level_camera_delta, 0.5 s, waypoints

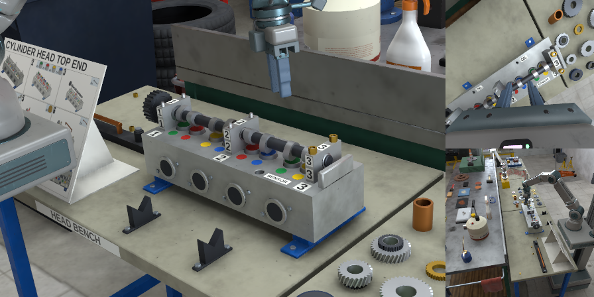R 66 464 1223, 5 100 -8, 29 -9 -95, 32. Base. Camera 712, -4 43 90, 100 9 0

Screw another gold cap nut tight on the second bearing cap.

R378487620482432504500
